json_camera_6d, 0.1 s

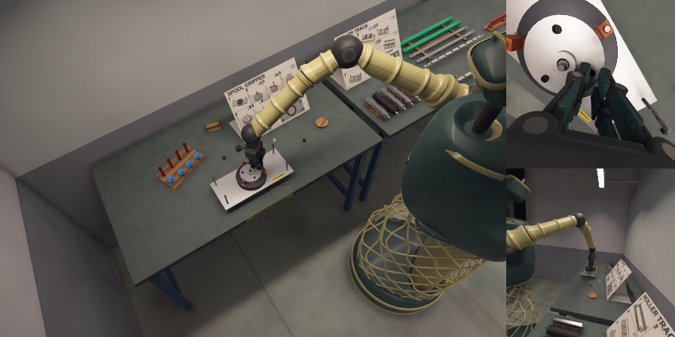R 17 -20 1614, 11 54 84, 39 -79 46, 14. Base. Camera 2289, -11 -55 -83
{"arm": {"position": [0.017, -0.020, 1.614], "rotation": [-0.912, -0.280, 0.299, 0.395, -0.795, 0.461], "gripper": 0.014}, "base": [0.000, 0.000, 0.000]}

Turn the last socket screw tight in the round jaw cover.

{"arm": {"position": [0.020, -0.025, 1.616], "rotation": [-0.994, 0.036, 0.100, 0.024, -0.841, 0.540], "gripper": 0.023}, "base": [0.000, 0.000, 0.001]}
